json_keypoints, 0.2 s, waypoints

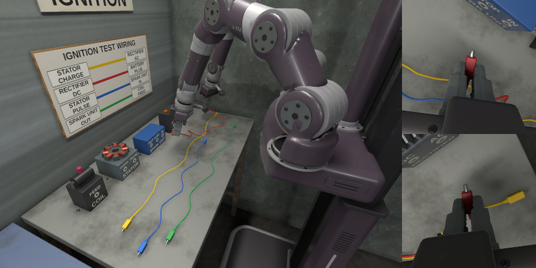R 488 -338 83, 23 -9 -97, -37 -93 0, 12. L 493 -18 93, 28 -1 -96, 37 -92 11, 12. Base. Camera 120 619 535, 32 -79 -53, -92 -39 1
{"right": {"points": [459.6, -327.1, 199.2, 493.5, -323.3, 83.1, 481.8, -352.8, 83.1]}, "left": {"points": [459.3, -17.4, 207.7, 498.8, -32.8, 94.3, 487.2, -3.6, 90.7]}, "base": [0.0, 0.0, 0.000]}

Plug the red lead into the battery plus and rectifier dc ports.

{"right": {"points": [462.1, -343.8, 200.7, 493.8, -336.2, 84.8, 491.9, -356.2, 84.7]}, "left": {"points": [465.1, -58.1, 201.9, 498.3, -81.9, 88.6, 496.4, -62.2, 85.7]}, "base": [0.8, -0.7, 0.001]}
